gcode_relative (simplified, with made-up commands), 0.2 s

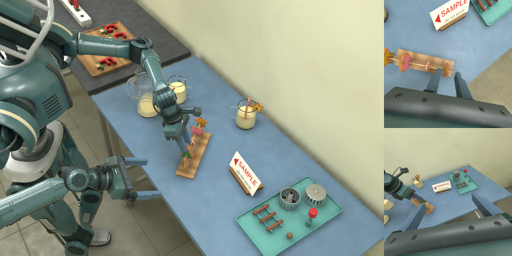R 461 -270 290, 82 39 -43, 44 -90 1, 110. L 540 -21 153, 30 -8 -95, -24 -97 1, 33. Base. Camera 626 -911 1176, -5 69 -72, 100 7 0

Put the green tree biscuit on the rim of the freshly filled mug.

T2 G91 G1 X2.1 Y2.0 Z-17.9 A0.0 B0.0 C0.3 S32.6
